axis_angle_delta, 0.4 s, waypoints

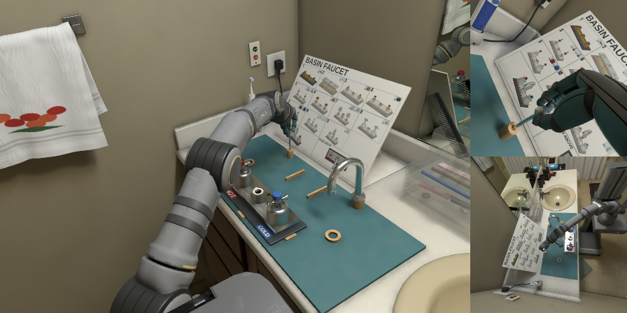R 459 -556 110, 12 -21 -97, 48 -84 24, 11, tips 13 25 105, 20 49 106, 6 48 106. Base. Camera -302 -14 630, 77 -35 -54, -47 -87 -11

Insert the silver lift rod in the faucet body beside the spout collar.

position: 0.0 0.0 1.9; gripper: 0.0; thumb: 0.1 0.9 -0.2; index: -0.1 -0.6 -0.1; middle: 0.0 -0.1 -0.2
base: 0.0 0.0 0.0
